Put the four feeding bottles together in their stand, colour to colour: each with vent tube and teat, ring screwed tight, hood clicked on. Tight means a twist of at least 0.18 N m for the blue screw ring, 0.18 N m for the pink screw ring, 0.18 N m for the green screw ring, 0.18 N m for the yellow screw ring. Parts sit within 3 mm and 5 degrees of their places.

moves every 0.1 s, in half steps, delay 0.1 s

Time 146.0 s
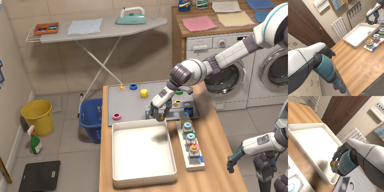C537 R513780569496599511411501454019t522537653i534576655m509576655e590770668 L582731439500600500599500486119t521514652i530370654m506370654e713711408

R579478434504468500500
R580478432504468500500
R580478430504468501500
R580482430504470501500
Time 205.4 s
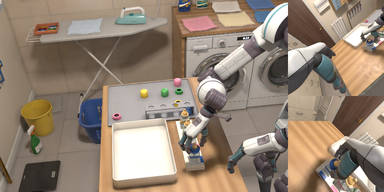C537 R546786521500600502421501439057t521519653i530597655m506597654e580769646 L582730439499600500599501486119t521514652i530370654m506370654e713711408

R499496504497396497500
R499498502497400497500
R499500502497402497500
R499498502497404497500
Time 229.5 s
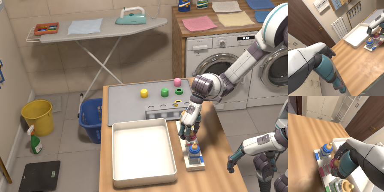C537 R544787542504600502423504436042t521526653i530589655m505588654e606791644 L582731439500600500599500486119t521514652i530370654m506370654e713711408

R496506499504600501500
R498506499504564501500
R501506498504526501500
hold
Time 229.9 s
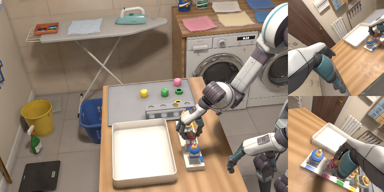C537 R544787542505600499400505498042t520526653i530589655m505588654e613797625 L582731439500600500599500486119t521514652i530370654m506370654e713711408

Rt503517497
Rt503513498i500491498m501497499
Rt501504500i500497500m500499500
Rt499500500i500501500m500501500
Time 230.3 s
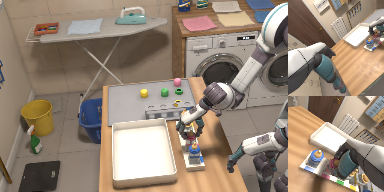C537 R544787542504600500400504499042t521526653i530589655m506588654e613796625 L582731439500600500599500486119t521514652i530370654m506370654e713711408

Rt499500500
Rt500499500i500501500m500501500
Ri500501500m500501500
Rt500497500i500503500m500503500
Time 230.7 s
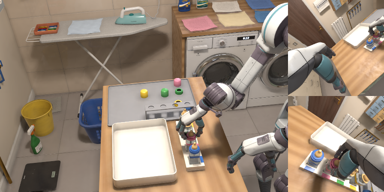C537 R544788542504600500400504499046t520524653i530591655m505590654e613797625 L582731439500600500599500486119t521514652i530370654m506370654e713711408

Rt501495500i500505500m500506500
Ri500504500m500505500
Rt501498500i500502500m500502500
R499500502499492502500m501501500
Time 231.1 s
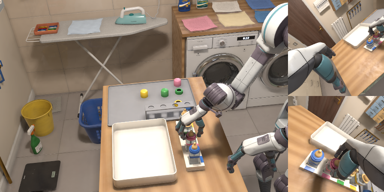C537 R544788542504600500400504499055t521520653i530596655m505596654e613797625 L582730439500600500599500486119t521514652i530370654m506370654e713711408

R499492502499454504500t500499500i500502500m501502500
R501484503498412506500
R503482503497390503500i500501500
R503488503497386501500
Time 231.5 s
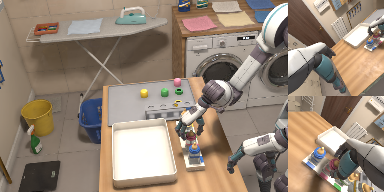C537 R544786542501600502409502458057t521519653i530597655m506597654e608793640 L582730439499600500599501486119t521514652i530370654m506370654e713711408

R500494504496386499500
R500500504497386497500
R499500504497386497500
R499498502497386497500e432444510
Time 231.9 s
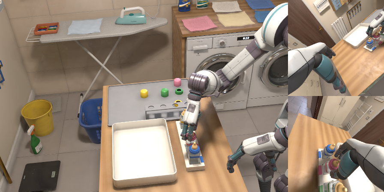C537 R545785543499600503470502405058t521519653i530597655m506597654e595781655 L582730439500600500599500486119t521514652i530370654m506370654e713711408

R499498502498386495500
R500500500500386496500e429450456
R499502497501386496500
R500508496501384496500
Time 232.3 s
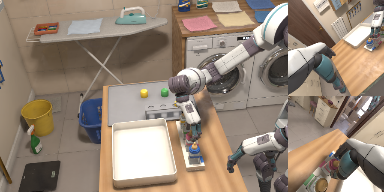C537 R545785543498600501550502413058t521519653i530597655m506598654e581770648 L582730439500600500599500486119t521514652i530370654m506370654e713711408

R497512497501386496500
R499512497503394497500t500502500i500498500m500499500e439438436
R499506497503430497500t500505500i500495500m500495500e454446463
Rt500509500i500492500m500492500
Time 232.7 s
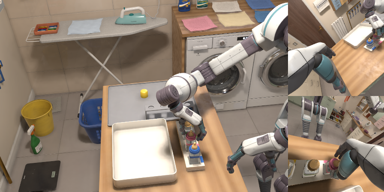C537 R544787542499600500596501473056t521520653i530596655m506597654e569759637 L582731439500600500599500486119t521514652i530370654m506370654e713711408

R501502503t500511500i500490500m500490500
Rt500510500i500494500m500490500
Rt501498500i500500499m500495500
Rt501506499i500495499m500500499
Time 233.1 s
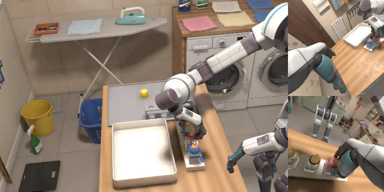C537 R544787543500600501598500478044t520525654i530590655m506588655e569758636 L582730439500600500599500486119t521514652i530370654m506370654e713711408

Rt502514497i499491498m500499499
R500502500500504500500t502520496i499488498m500498499
R500502500500540500500t502520496m500496499e508504540
R502502501499584502500t502518496i500488497
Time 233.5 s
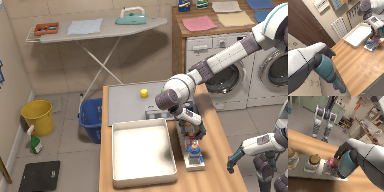C537 R544788542500600501597501474043t521526653i530590655m506588654e569759639 L582731439500600500599500486119t521514652i530370654m506370654e713711408

R502502505499610502500
R502504505497616501500
R501504503496614500500
R500504500496610500500
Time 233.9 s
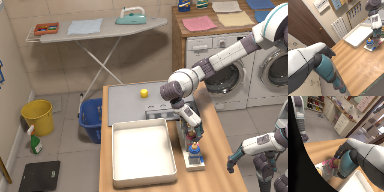C537 R544788543500600503551502414042t520526653i531590654m506588654e580766656 L582730439499600500599500486119t521514652i530370654m506370654e713711408

R500504500497608501500e565542555
R500506500499608504500
R501504498499610504500
R501504496499610502500e559560475
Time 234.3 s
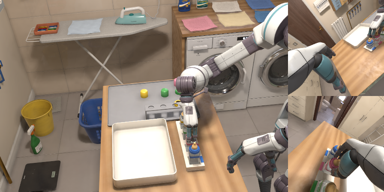C537 R544788543501600502475502403042t520526653i531589654m506588654e592774663 L582731439500600500599500486119t521514652i530370654m506370654e713711408

R500504496499610502500
R500504496501612503500
R500506496501616503500
R499506497504616501500
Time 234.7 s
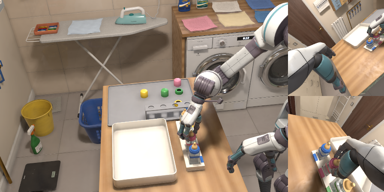C537 R544788542502600499413502451042t520526653i531589654m506588654e602787648 L582730439500600500599500486119t521514652i530370654m506370654e713711408

R501504496504586501500
R501504496506540502500
R498506499504510501500
hold
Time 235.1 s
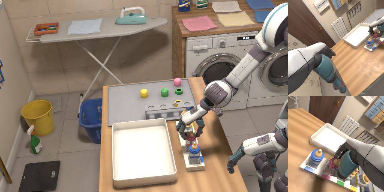C537 R544788542501600499400501499042t519526653i531589654m506588654e605791635 L582731439500600500599500486119t521514652i530370654m506370654e713711408

R500504500502500501500t505518497i499488498m500496499
R501504498
hold
hold
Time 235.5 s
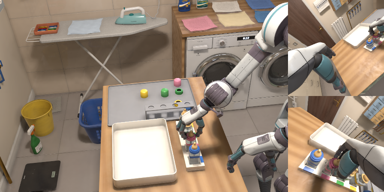C537 R544788542501600500400501499042t520526653i530590654m506588654e605791635 L582731439500600500599500486119t521514652i530370654m506370654e713711408

hold
Rt503514498i499490499
Rt501505500i500496500m500499500
Rt499500500i500501500m500501500
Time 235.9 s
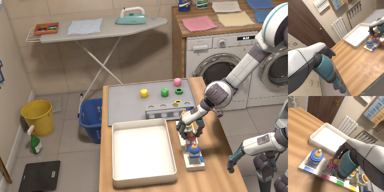C537 R544788542501600500400501499043t521526653i530590655m505588654e605791635 L582730439500600500599500486119t521514652i530370654m506370654e713711408

Rt500500499
Rt500500499m500502500
Rt501500500i500501500
Rt501498500i500503500m500503500
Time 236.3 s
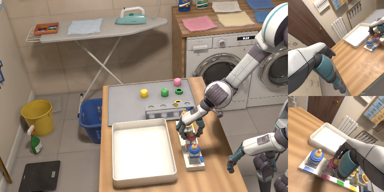C537 R544788542501600500400501499046t520524653i530591654m505589654e605791635 L582731439500600500599500486119t521514652i530370654m506370654e713711408

Rt501496501i500505500m500504500
Rt500497500i500503500
Ri500501500m500503500
R500500500500496500500
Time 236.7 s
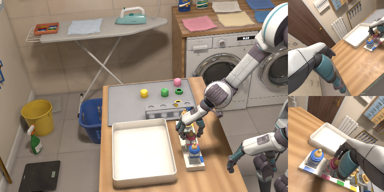C537 R544788542501600500400501499053t521520653i530595655m505593654e605791635 L582730439500600500599500486119t521514652i530370654m506370654e713711408

R500492500500458500500t501498500i500502500m500503500
R502484501500416500500
R500482504498392499500e460452611
R500486504496386499500i499501500
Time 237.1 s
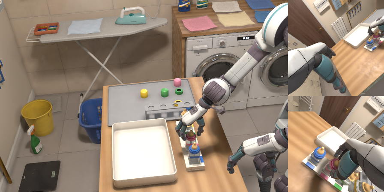C537 R544786542501600502408501460057t521519653i530597655m505596654e600786649 L582731439499600500599501486119t521514652i530370654m506370654e713711408

R500492506497386497500
R500496504497390497500
R499498504497392497500
R499500502497392497500e450450507
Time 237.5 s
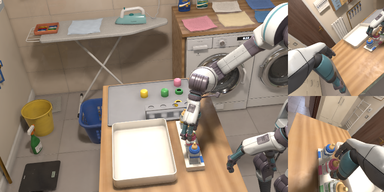C537 R545785543499600503466502406058t521518653i529597655m505597654e589772663 L582730439500600500599500486119t521514652i530370654m506370654e713711408

R497498501497390497500
R497498501500388496500
R498502499500386496500e438462431
R499506497500384496500
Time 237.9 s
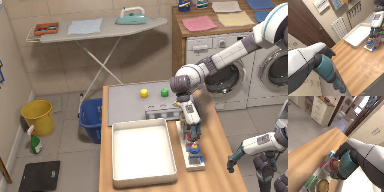C537 R545785543498600502535502406058t521518653i529597655m505597654e580765659 L582730439500600500599500486119t521514652i530370654m506370654e713711408

R499512497501384496500
R497512497503386499500t500501500i500499500
R497508497503418499500t500505500i500496500m501496500
R498502499503464497500t500508500i500493500m501493500
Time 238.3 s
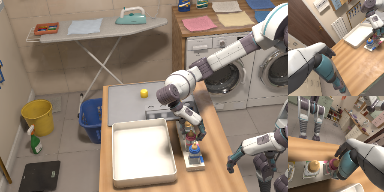C537 R544788543499600499596501471057t521519653i529597655m505597654e568757639 L582731439500600500599500486119t521514652i530370654m506370654e713711408

R499500502t500510500i500490500m500490500
R499500502502500501500t500506500m500494500
Ri500498500m500501500
Rt501510498i500494498m500501499
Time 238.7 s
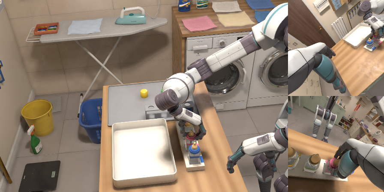C537 R544788543500600500598500479044t521524653i529590655m506588654e567756638 L582730439500600500599500486119t521514652i530370654m506370654e713711408

Rt502517497i500491498m500498499
Ri500490498
R502500501500534500500t502517497i500487498m500495499e507500533
R502502501500578500500i500486498m500495499
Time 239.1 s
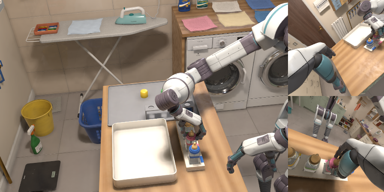C537 R544788543500600501598500479042t521527653i530591655m506589654e567756638 L582731439500600500599500486119t521514652i530370654m506370654e713711408

R502502505499606502500
R504504506497614501500
R500504504497614501500
R499506502497612501500
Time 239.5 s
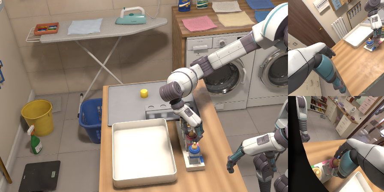C537 R544788543500600502555502416042t521527653i530590655m506588654e577762658 L582730439500600500599500486119t521514652i530370654m506370654e713711408

R500506500497608501500
R502506501497606503500e558540544
R502506501497604503500
R501504498497604501500
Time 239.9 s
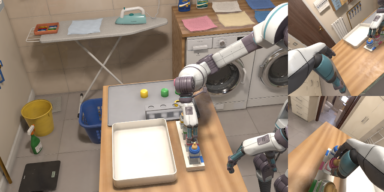C537 R544788543501600501480502402042t520527653i530590655m506588654e588770667 L582731439500600500599500486119t521514652i530370654m506370654e713711408

R501504496499606502500e550562459
R500506496501610503500
R500506496504614501500
R500506496504614501500t504518496i499487497
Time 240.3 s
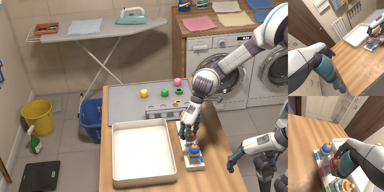C537 R544788543502600499417501445041t520527653i530590655m506588654e598783654 L582730439500600500599500486119t521514652i530370654m506370654e713711408

R501506496504600501500
R501506498504560501500
hold
R499506502504504501500
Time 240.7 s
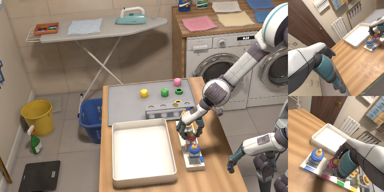C537 R544788542502600499400502499041t521526653i530590655m506587653e602789639 L582731439500600500599500486119t521514652i530370654m506370654e713711408

hold
hold
Rt504517497i500488498
Rt502508499i500494499m500499500
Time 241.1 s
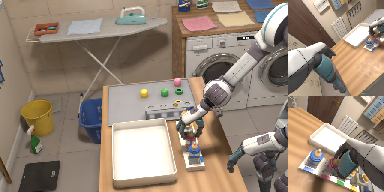C537 R544788542501600499400501499041t521526653i530590655m506587654e601789638 L582730439500600500599500486119t521514652i530370654m506370654e713711408

Rt500499500i499500500m500501500
R500506500i500501500
Rm500501500
Rt501500500i500501500m500501500
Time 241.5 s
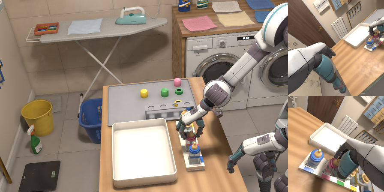C537 R544788542501600500400501499045t521524653i530591655m506588654e601789638 L582731439500600500599500486119t521514652i530370654m506370654e713711408

Rt500499500i500502500m500502500
Rt500496500i500505500m500505500
Rt500496500i500504500m500505501
Ri500502500m500504501
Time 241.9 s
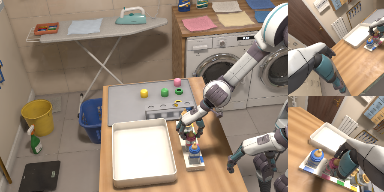C537 R544789542501600500400501499050t521522653i530595655m506592654e602789638 L582730439500600500599500486119t521514652i530370654m506370654e713711408

Rt501500500i500499500
R500494500500470500500t500498500i500502500m500504500
R502486501500426500500i500502500e476468581
R501482503500396500500e465448609
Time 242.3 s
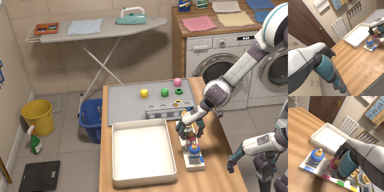C537 R544788542501600501401501484056t521520653i530596655m506596655e599786646 L582731439500600500599500486119t521514652i530370654m506370654e713711408

R502484505498386499500e461438607
R500490504496386499500
R500498504497390497500
R499496502497392497500
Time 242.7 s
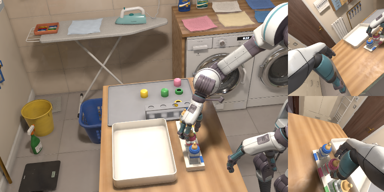C537 R545786543499600503444502417058t521519653i530597655m506598654e590773664 L582731439500600500599500486119t521514652i530370654m506370654e713711408

R499496502497394497500e454448514
R499498502498396495500
R499500502498394495500
R498498499500390496500
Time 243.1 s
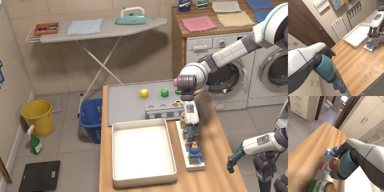C537 R545786543499600502517502401058t521519653i530597655m506598654e580763663 L582731439500600500599500486119t521514652i530370654m506370654e713711408

R499504497500388496500e446470417
R498508495501386496500
R500512496503384497500
R499510497503398499500t500503500i500497500m500498500
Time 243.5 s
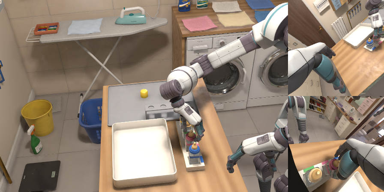C537 R544787543499600500583501445058t521519653i530597655m506598654e569756646 L582731439500600500599500486119t521514652i530370654m506370654e713711408

R499506497503440499500t500507500i500494500m500494500
Rt500510500i500491500m500491500
Rt500511500i500489500m500489500
Rt501500500i500499500m500495500
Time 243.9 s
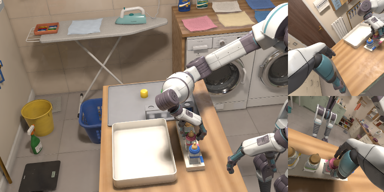C537 R544788543499600501598501479046t521525653i530591655m506591655e566754639 L582731439500600500599500486119t521514652i530370654m506370654e713711408

Rt501501500i500498500m501500500
Rt501509498i500495498m500500499
Rt501517497i500490498m500497499
R500500500500514500500t501519496i500488497m500495498e501496515
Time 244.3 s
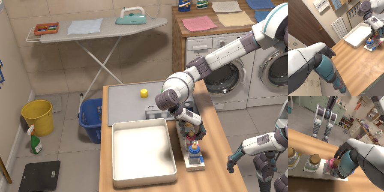C537 R544788543499600501598501478044t521525653i530590655m506589654e566754639 L582731439500600500599500486119t521514652i530370654m506370654e713711408

R501502503500556500500e513506554
R501502503500594500500t502518496i499487497m500494498
R502504505497612501500
R500502504497614501500
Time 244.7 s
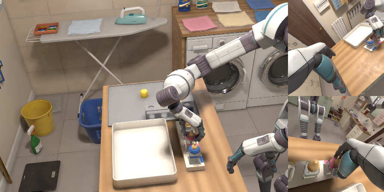C537 R544788543500600503578502437042t520526653i530589654m505588654e572757653 L582731439500600500599500486119t521514652i530370654m506370654e713711408

R501502503496610500500
R500504500495606502500
R499504502497602503500
R500504500497600501500
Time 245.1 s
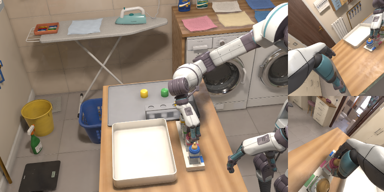C537 R544789543501600502510502400042t520526653i530589654m505588654e582763668 L582731439499600500599501486119t521514652i530370654m506370654e713711408

R501504498497600501500e548546510
R501504498499600502500
R501504496501602503500
R500504496501608503500
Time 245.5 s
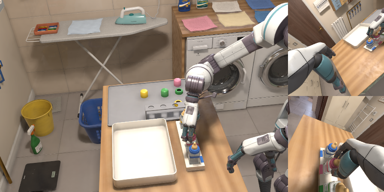C537 R544789543502600501441502419042t520526653i530589654m505588654e591773665 L582731439500600500599500486119t521514652i530370654m506370654e713711408

R499504497501614503500
R499504497504616501500
R499504497504594501500
R501504496506550502500t504519497
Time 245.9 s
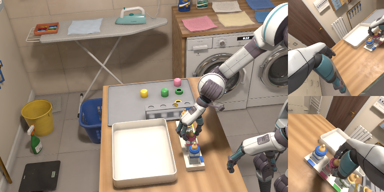C537 R544789542503600498401502486042t520526653i530589654m505588654e597785644 L582730439500600500599500486119t521514652i530370654m506370654e713711408

R500504500506516502500
hold
hold
hold
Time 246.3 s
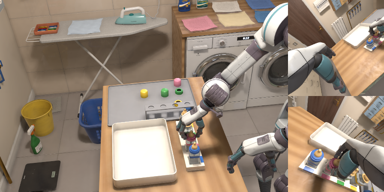C537 R544789542501600500400501499042t520526653i530589654m505588654e597786642 L582730439500600500599500486119t521514652i530370654m506370654e713711408

R499504497
hold
hold
Rt503516497i500490498m501496499
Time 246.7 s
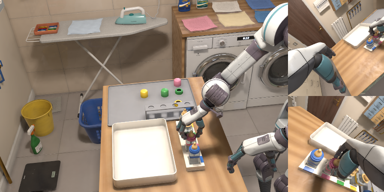C537 R544789542501600500400501499042t521526653i530589654m505588654e597786641 L582731439500600500599500486119t521514652i530370654m506370654e713711408

Rt501507499i500496500m500498500
Rt500499500i500501500m500501500
hold
Ri500501500m500501500
Rt500499500i500501500m500501500
